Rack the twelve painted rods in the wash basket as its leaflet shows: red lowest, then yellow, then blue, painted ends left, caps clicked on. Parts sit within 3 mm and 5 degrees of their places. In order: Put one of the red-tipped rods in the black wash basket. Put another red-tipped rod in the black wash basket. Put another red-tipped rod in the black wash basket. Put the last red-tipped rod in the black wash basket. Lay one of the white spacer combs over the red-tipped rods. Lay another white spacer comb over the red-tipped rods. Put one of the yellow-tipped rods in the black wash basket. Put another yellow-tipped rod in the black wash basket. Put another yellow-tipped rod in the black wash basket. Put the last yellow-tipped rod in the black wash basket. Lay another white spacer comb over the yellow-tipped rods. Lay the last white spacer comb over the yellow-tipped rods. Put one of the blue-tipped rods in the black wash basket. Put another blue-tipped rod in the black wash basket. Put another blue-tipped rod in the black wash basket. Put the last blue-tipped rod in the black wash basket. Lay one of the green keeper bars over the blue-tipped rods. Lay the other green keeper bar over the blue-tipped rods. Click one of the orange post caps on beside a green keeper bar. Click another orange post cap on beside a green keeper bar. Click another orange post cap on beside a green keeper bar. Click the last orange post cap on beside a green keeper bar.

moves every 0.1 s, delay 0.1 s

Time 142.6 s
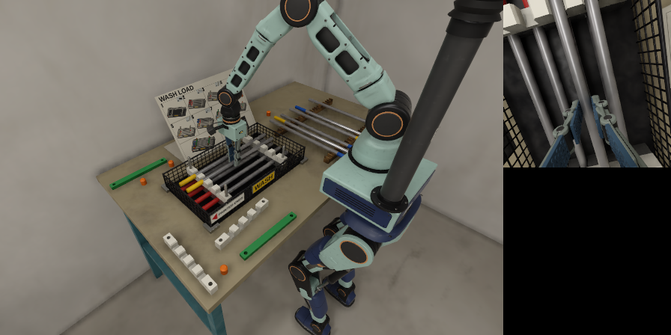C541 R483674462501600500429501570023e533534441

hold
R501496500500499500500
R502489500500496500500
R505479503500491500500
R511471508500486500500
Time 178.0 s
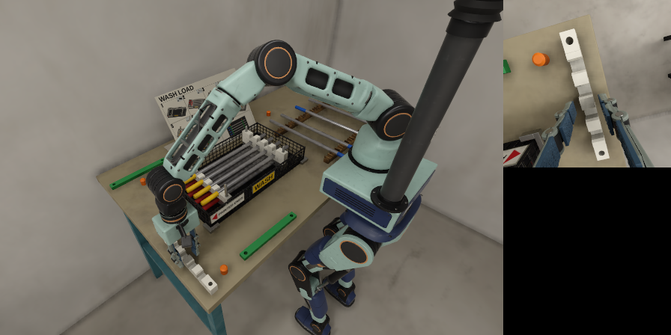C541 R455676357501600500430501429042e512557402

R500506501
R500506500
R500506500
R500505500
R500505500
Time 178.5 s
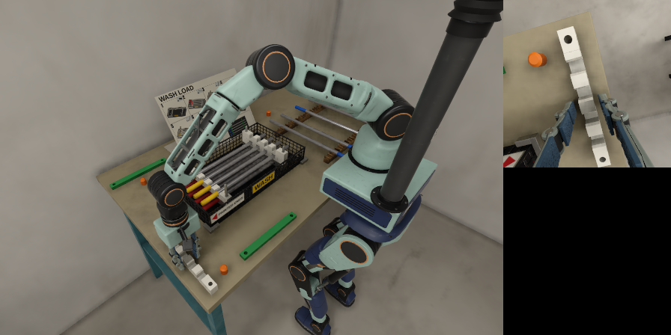C541 R455680357501600500430501429042e511559401

R500506500
R500505501
hold
R500500500
R500500500500500500460
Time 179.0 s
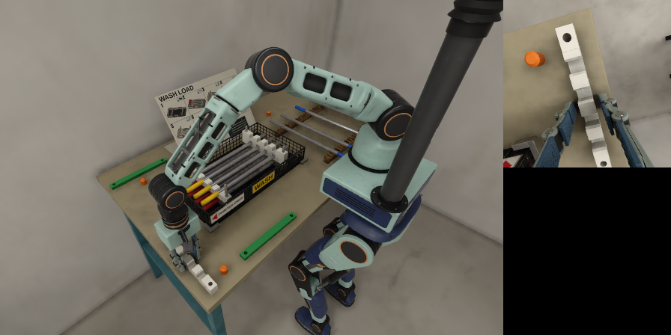C541 R455682358501600500430501429042e511560401

R500500500500500500460
R500500500500500500460
R500500500500500500467
hold
hold
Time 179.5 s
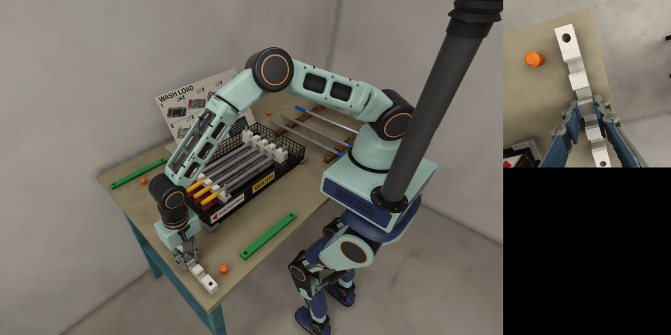C541 R455682358501600500430501429023e511560401

hold
hold
R500492500
R500482502
R500468509
R501457517
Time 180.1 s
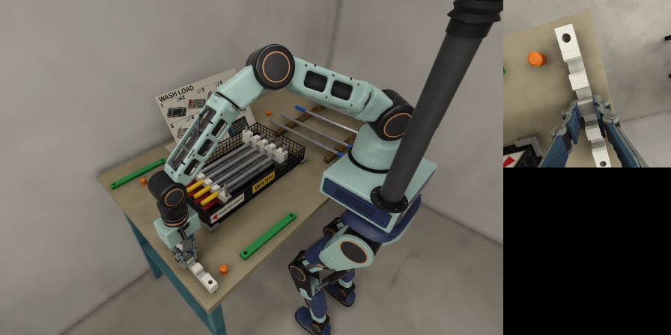C541 R455678358501600500430501429023e512557402

R503457527
R503463537
R503469544e515477531
R504474549
R505480552
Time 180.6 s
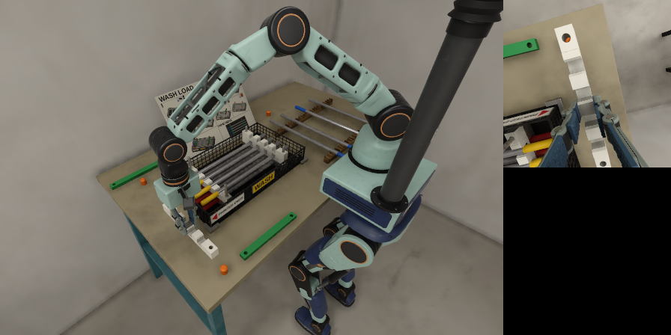C541 R456658374500600500430500429023e520542414

R504485551
R504489552
R504491552
R504493553
R504495553
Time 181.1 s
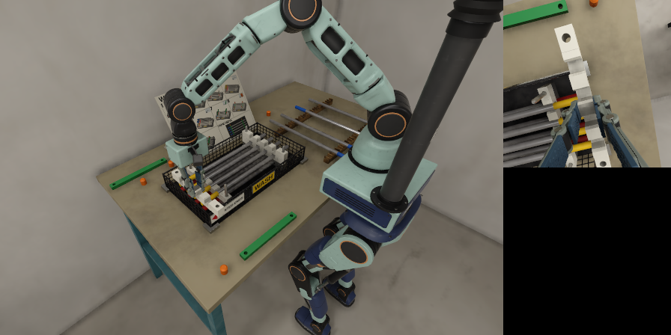C541 R459650402501600500430500429023e528534429

R505497552
R504497549e510500524
R503498537
R502499525
R501500511
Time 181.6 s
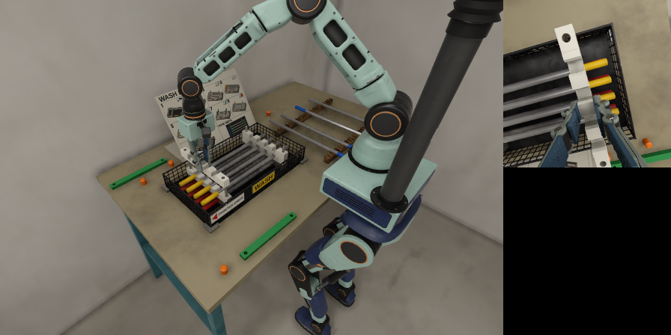C541 R460648428501600499430500429023e534533441

hold
hold
R500499500
hold
hold
R500503500
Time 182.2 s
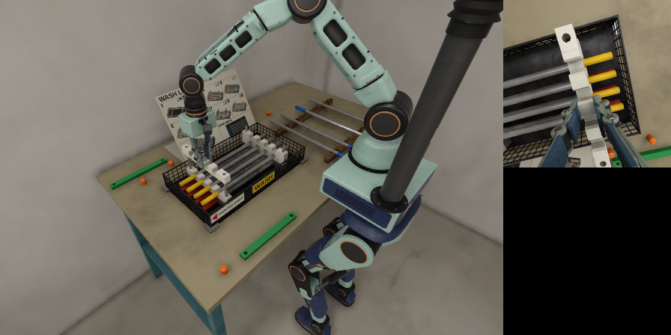C541 R461649431501600500430501429023e535533442

R500506500
R500508500
R500508500
R500508500
R500506500
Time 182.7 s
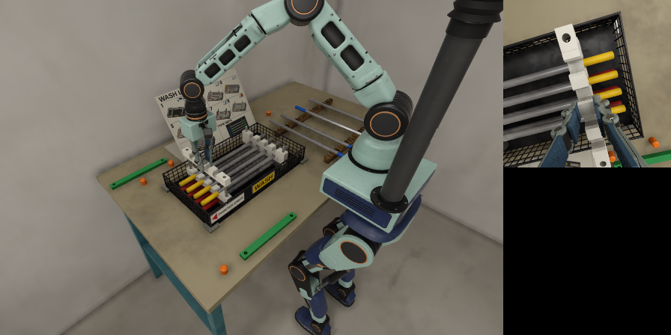C541 R461652431501600500430501429023e533534443

R500505500
R500506500
R500510500
R500515500
R500518500
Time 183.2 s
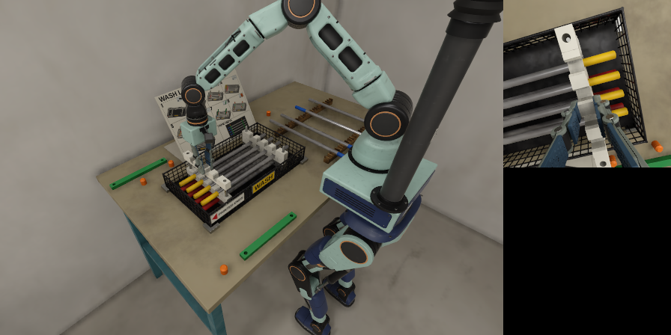C541 R461657431501600500430501429023e532536443

R500519500
R500517500
R500513500
R500509500
R500505500
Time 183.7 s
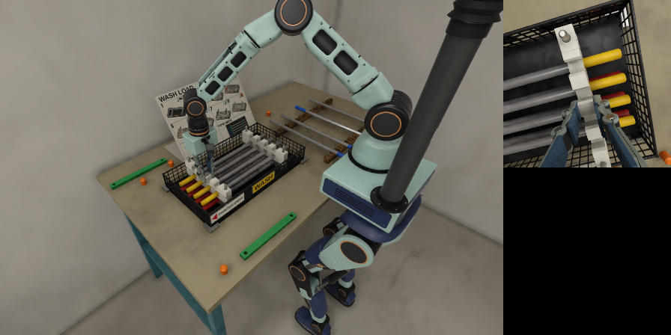C541 R461666431501600500430501429023e528541443

R500502500
hold
hold
R500501500500500500515
hold
hold
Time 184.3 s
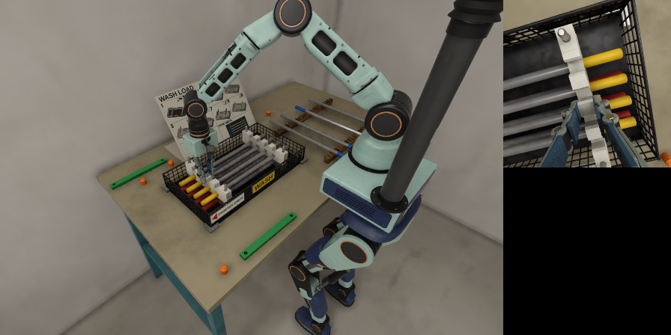C541 R461667431501600500430500429025e527541443

hold
hold
hold
R500495500
R500487500
R502474502500500500489
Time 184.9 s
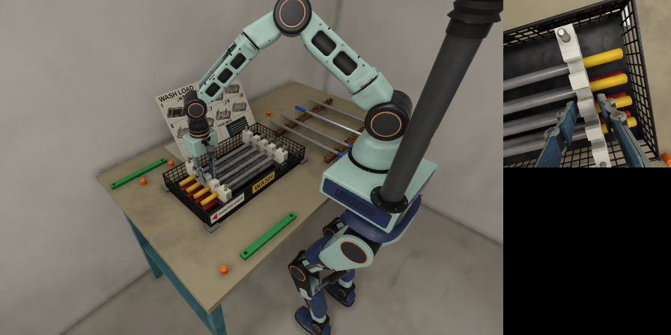C541 R461666431501600500430500429038e528541443

R505461504
R515462513
R530475524e531476511
R541489534e534479515
R544496537e534482514
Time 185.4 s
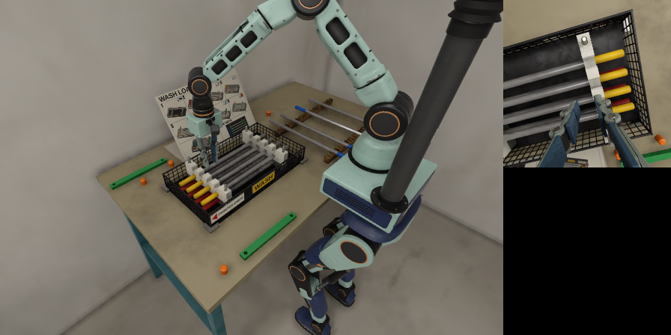C541 R467650437500600500430500429027e539530444

R543499536
R543500535
R544500536
R543500536
R543500536
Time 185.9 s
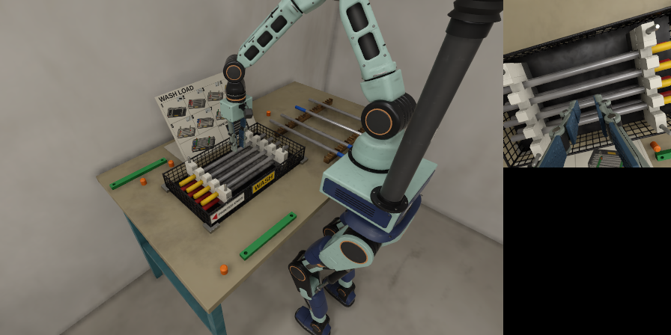C541 R491649457500600500430500429027e557521450

R544500537
R543500536
R544501536e527495507
R544500536e526496507
R543500536e524497505
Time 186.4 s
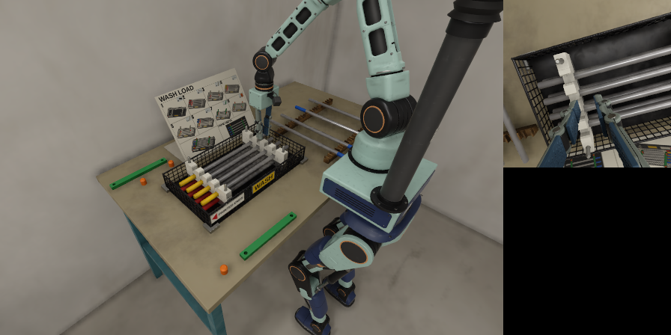C541 R514649476500600499430500429027e572517453

R544500536e522498505
R544500536e522499506
R544500537e522500507
R544500536e521502507
R544500536e520503508
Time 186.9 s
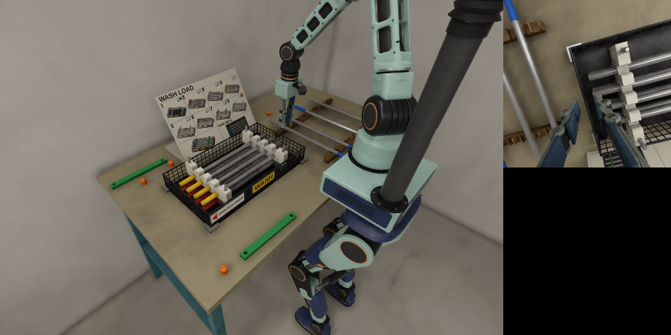C541 R538649496500600499430499429027e585516457

R544500536e520504509
R544500537e520506510
R544500536e520507511
R544500535e520508511
R544500536e520509512
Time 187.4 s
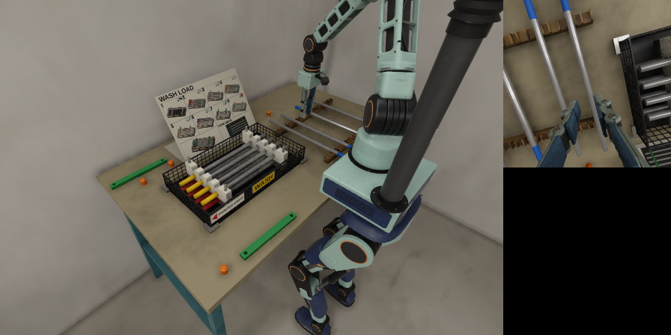C541 R561649516500600499430499429027e596519462

R545500536e520511513
R544500536e520512513
R542501535e519514513
R543500536e519516514
R544500536e519517514
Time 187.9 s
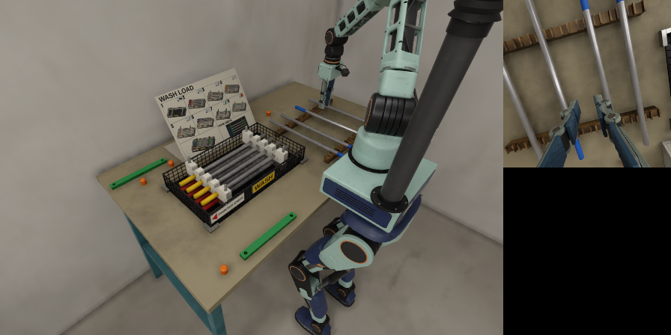C541 R584649535500600499430499429027e607526470

R544500535e519519515
R542502535
R543504535
R540511533
R536522529
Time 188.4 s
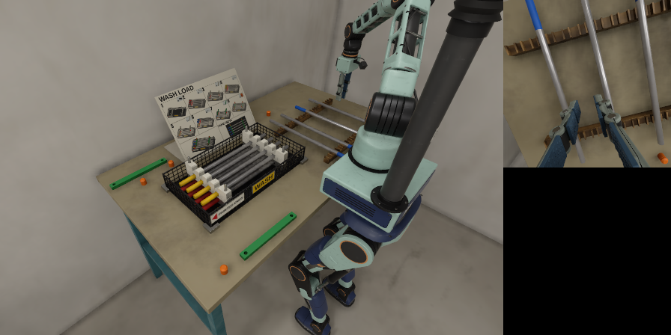C541 R608650555500600498430499429027e617538479

R526528522
R512525511
R503516504
R500507500
hold
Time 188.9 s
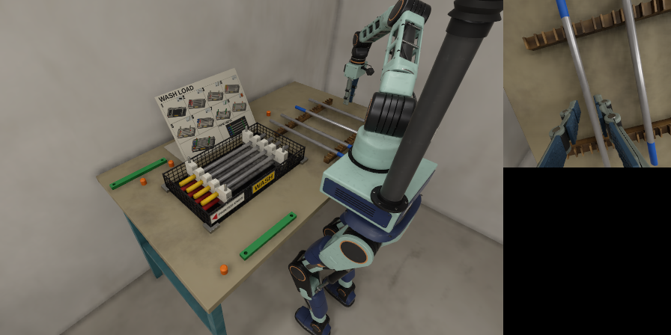C541 R619661565500600499430499429027e622551487

R499500500
hold
hold
R500508500
R500517500
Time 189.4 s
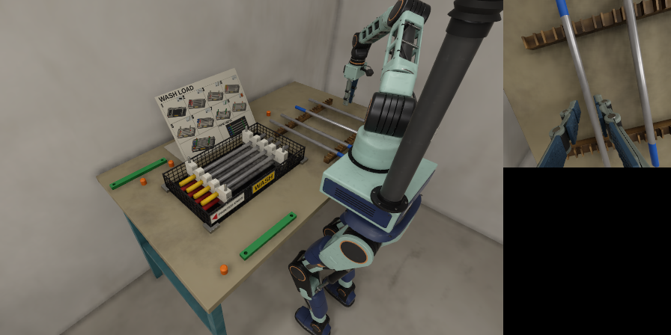C541 R619662565500600499430499429027e622551487

R500525500
R500527500
R501525500
R501520500
R500514500
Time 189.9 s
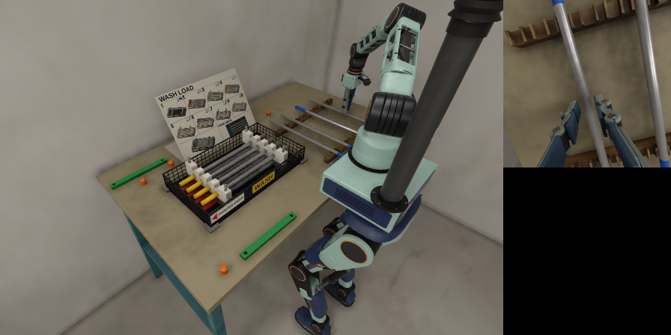C541 R619674565500600499430499429027e622558490

R500509500
R500504500
hold
hold
R500500500500499500473
hold
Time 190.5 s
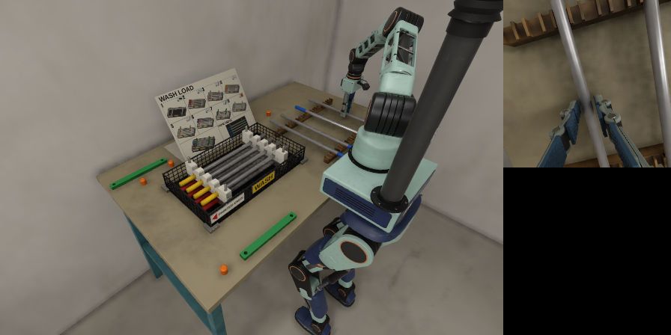C541 R619678565500600499430500429027e622560491

R500500500500500500500
hold
R500500500
hold
hold
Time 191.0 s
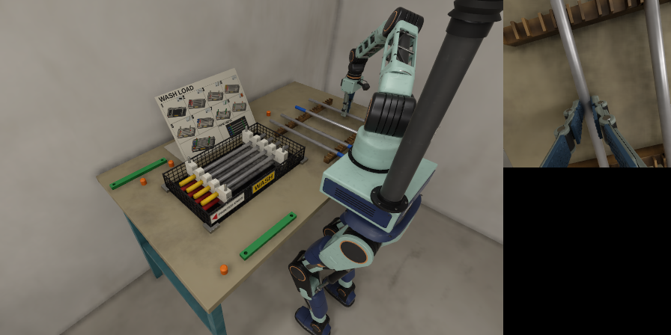C541 R619678564500600499430500429016e622560491

hold
R500492500500502500500e503496497
R499481500500504500500
R499463500500508500500
R497449498501511500500
R490444493501513500500
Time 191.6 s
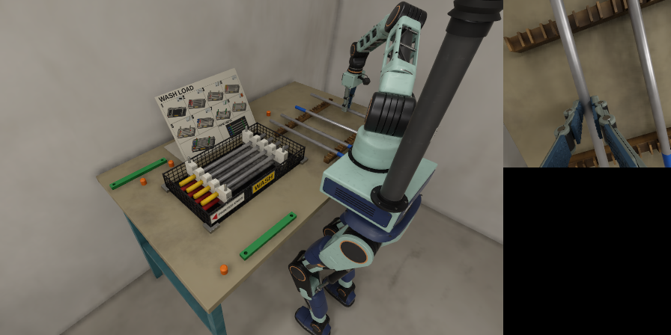C541 R619669564500600499424499435016e622556490

R480448487500514500500
R468463480499514500500
R460476475500514500500
R455487471500513500500
R454493470499512500500e479480486
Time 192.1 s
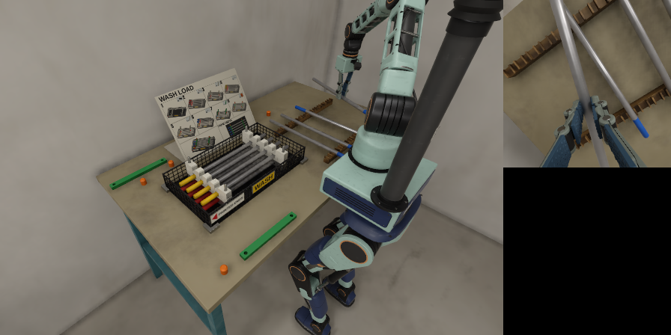C541 R604650555500600501409501459016e613537479

R454497470499511500500
R453497471499511501500
R453496470499511501500
R453497470499511500500
R454498470499510500500
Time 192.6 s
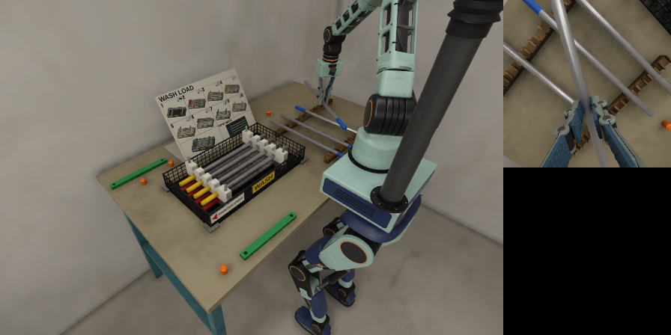C541 R579649538500600500402500481016e601527471

R455497470499510500500
R454497470499511501500
R454497471500511501500
R455498470500511500500e480494490
R455497470499511500500
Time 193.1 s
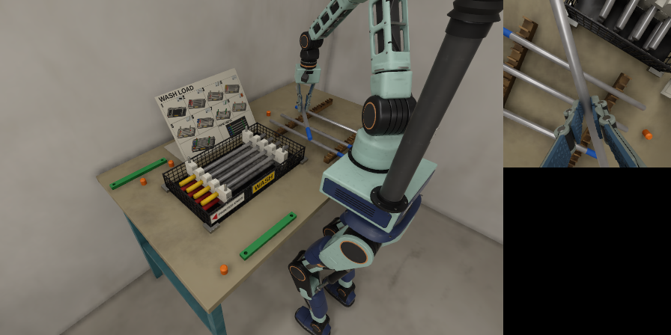C541 R554649522500600500400500503016e587521464

R453497469499511501500
R453497469499511501500
R454497470500511500500
R454497470499511500500
R453497469499511501500
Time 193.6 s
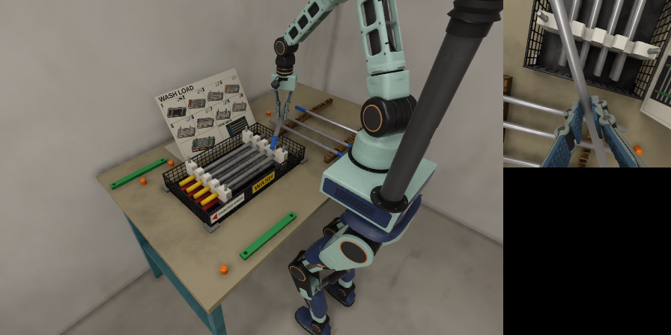C541 R530649505501600500403501525016e575519459

R453498469500511501500
R454498470500511501500
R454497470499510501500
R455497470499510501500e478506493
R456497471500511500500e477507493
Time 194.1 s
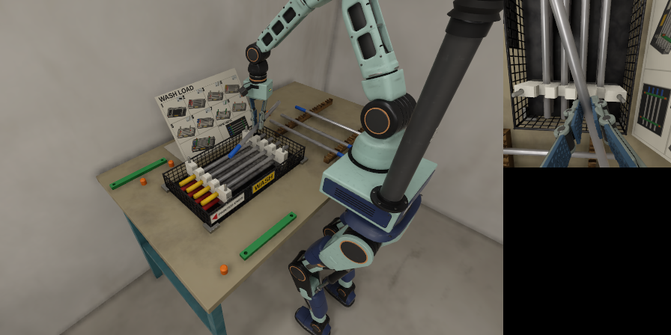C541 R505649489501600499411501546016e561521453

R454497470500510500500e475509491
R455498470500509501500e475510491
R455501470500510502500
R461504474500510501500
R472505482499509501500
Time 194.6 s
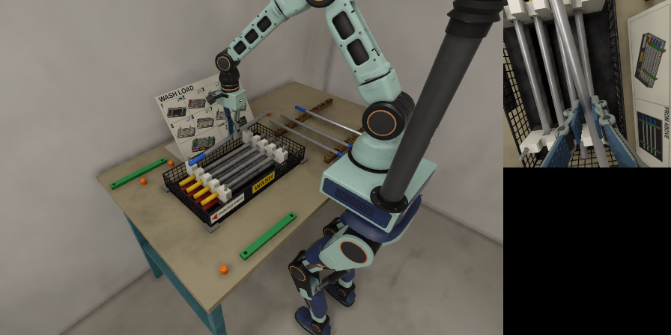C541 R481650473501600500423501564016e547526448

R488505493500506501500
R498501499500503501500
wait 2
R501497500
hold
R501497500
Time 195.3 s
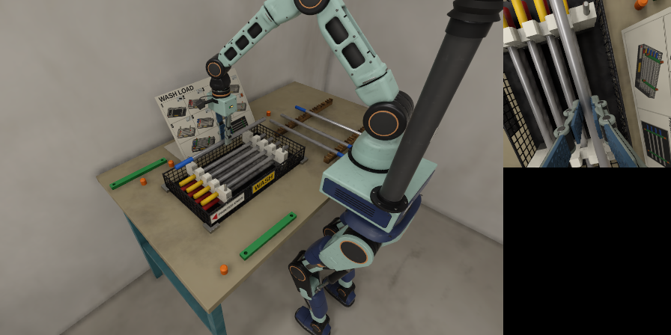C541 R475653469501600499428501570016e541529447

hold
R501497500
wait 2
R501504500
R501512499
R501519499
R501519499
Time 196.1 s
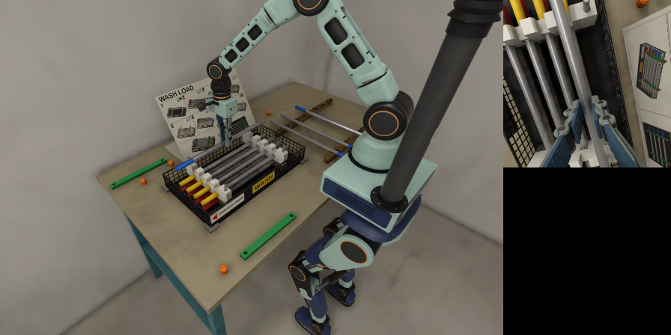C541 R476656469501600499428501570016e540531447

R501517500
R501514500
R500509500
R500505500
hold
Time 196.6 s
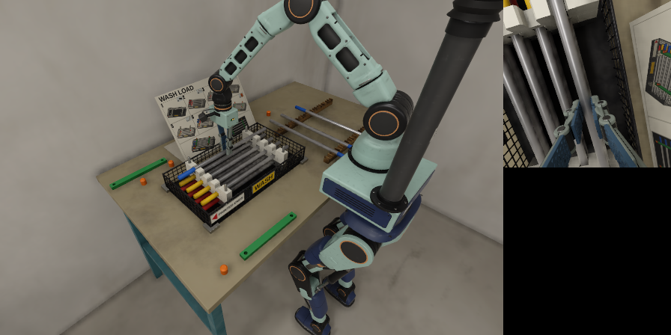C541 R476666469501600499429501570016e536535449

R500498499
hold
hold
R500501499500501500515
R500501500500501500511
R500501500500500500500
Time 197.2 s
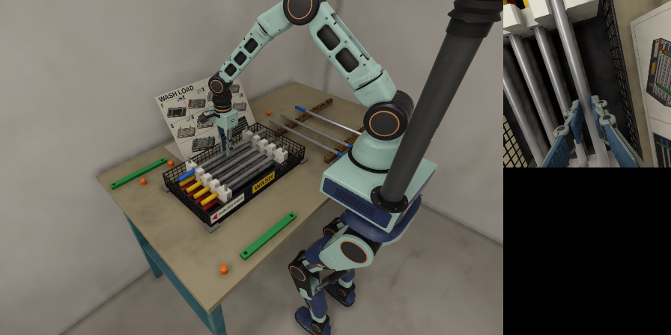C541 R476667469501600500429501570020e535536449

hold
R501496500
R501487500
R503479501500498500500
R506473503500493500500
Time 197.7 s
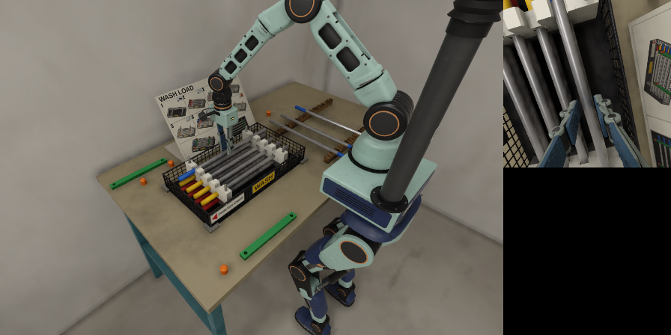C541 R476663469500600500428501570027e536534448

R517476510500489500500
R533485520500486500500e528485511
R545493526499485500500e532486515
R548497529499486500500e531488514
R547499528500486499500e529490513
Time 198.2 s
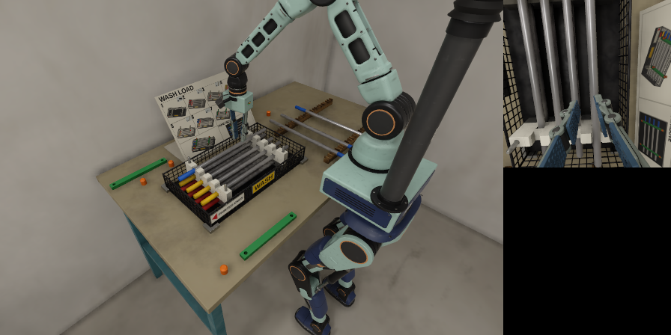C541 R491654478500600499414500552027e549526451

R547500528500485499500
R548500528500484499500
R549500529500484500500
R548500528500484500500
R549500529500484499500
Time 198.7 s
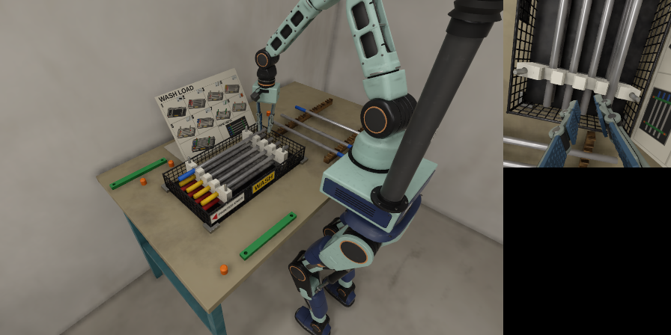C541 R517654494500600499403500525027e565521457

R548500529500484499500
R548501529500484499500
R548500528501484499500
R548500528501483499500e530502510
R548500529500483500500e531504511
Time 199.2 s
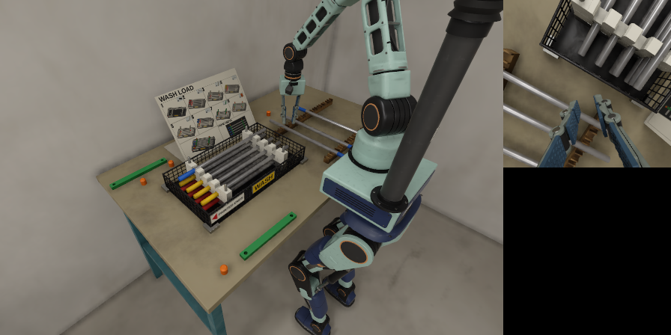C541 R543654509500600500400500495027e580520462

R548500529500484500500e528505510
R549500528500484499500e528505509
R548500527500484499500
R548500528500484500500
R548500529501484500500
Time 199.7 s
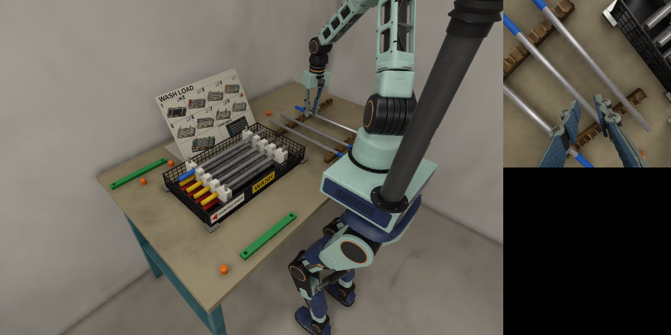C541 R569654525500600499406499465027e596523468

R549501529501484499500
R548502528500485499500
R544507526500486500500
R539514522501484500500
R528517516501485499500
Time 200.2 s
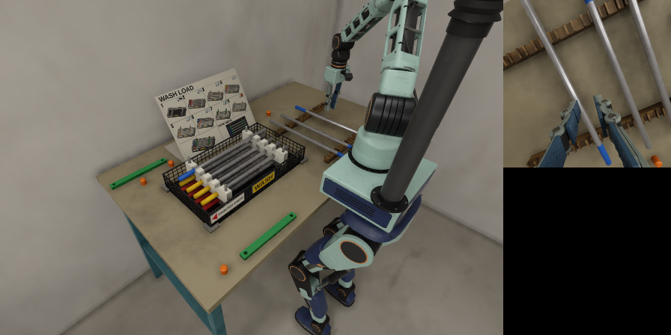C541 R593656540499600499420499440027e611530474

R513515508501489499500
R503509503500494499500
R500503500
R500501500501499500500
hold
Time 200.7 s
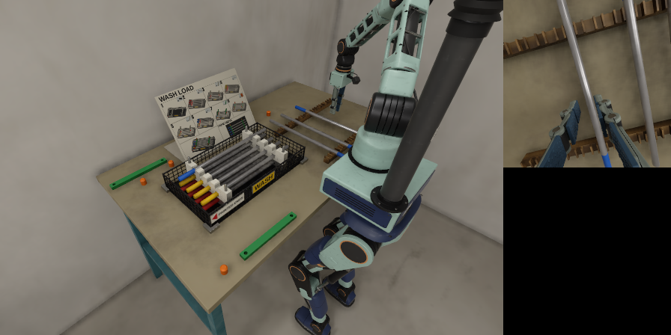C541 R599662543500600499430499429027e615536478

hold
R500508500
R500517500e503510507
R499525500e503514511
R499526500e501515512
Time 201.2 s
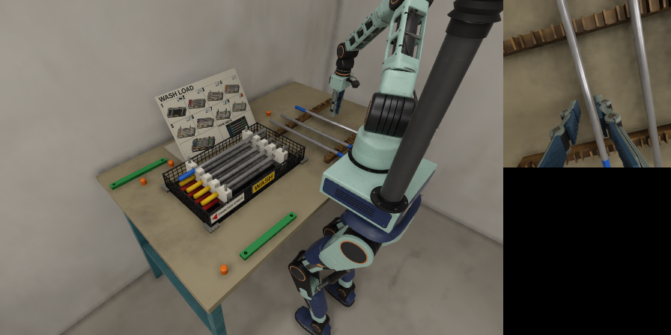C541 R599667543500600499430499428027e616538479

R499524500
R500521500
R500514500
R500509500
hold
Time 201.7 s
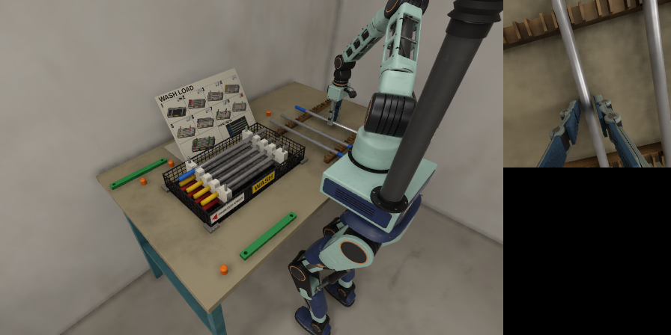C541 R598678543500600499430499428027e616544484

hold
R500500499500500500472
hold
hold
hold
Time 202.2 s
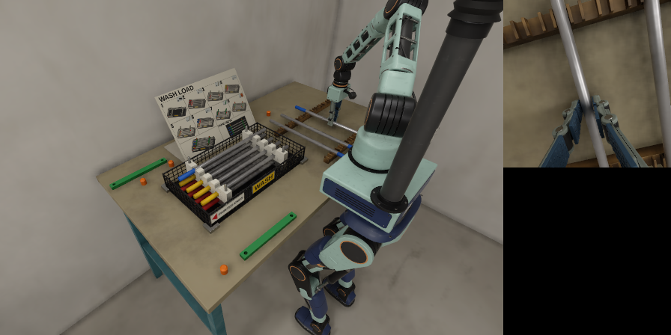C541 R598678543500600500430500428016e616545485

hold
hold
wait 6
R499492500500498500500
R499482500500496500500
R499465500500491500500
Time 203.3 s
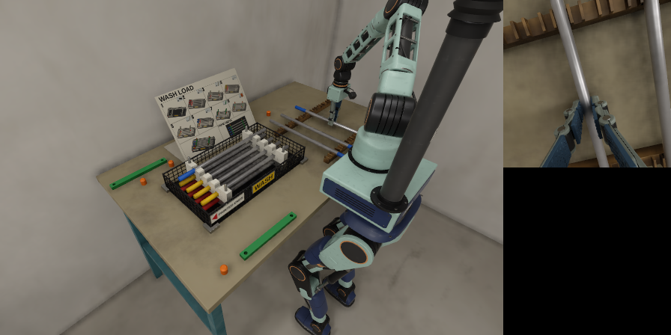C541 R599678543500600499431499428016e616545484

R497450499500487500500
R492447495500486500500
R483452489500484500500
R473463481500483500500
R464473476500483500500e491480482
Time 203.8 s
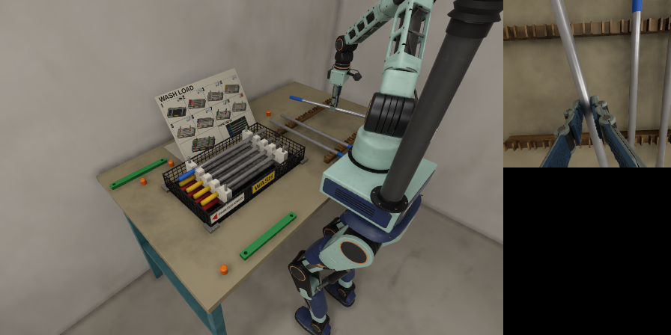C541 R595656540500600499450499414016e616533474

R459484471500484500500
R457492470500486500500
R457497470499487500500
R455497470499487501500
R456497470500487501500
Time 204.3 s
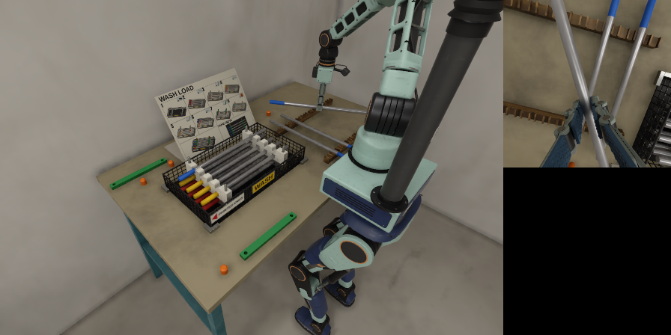C541 R573649525501600500477500403016e608524467

R457497470500487500500
R457498470500486500500e484498499
R455498469500486500500
R456497468500486501500
R457497470499487501500
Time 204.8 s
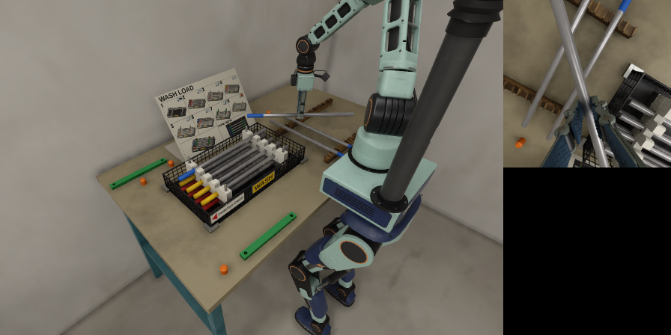C541 R550649509501600500503500400016e598521465

R456497470499487501500
R456498470500487500500
R457497469500486501500
R456497469500486501500e480506505
R457497470499487501500e478508507
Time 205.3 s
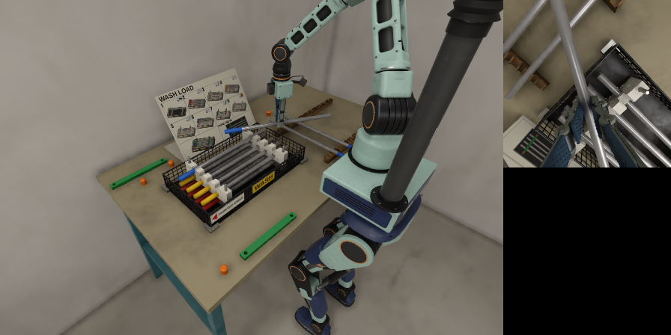C541 R526649492501600500528500404016e586521465

R456498470499487501500e475508505
R456498468500486501500e473509504
R456497469500486501500e472509502
R456497469499488502500e471511502
R458499470500490502500
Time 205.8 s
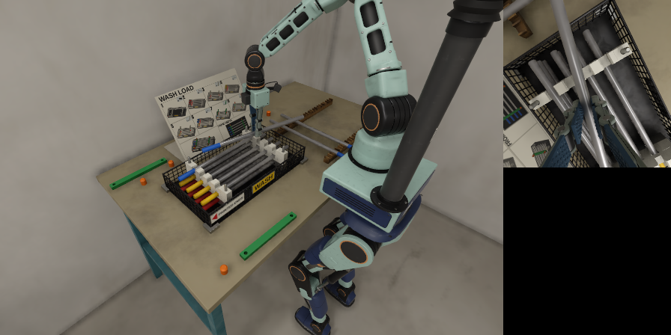C541 R503649475502600500552499415016e572526468

R460502471500488501500
R465504475500487501500
R478505485499489501500
R492504494499493501500
R499501499
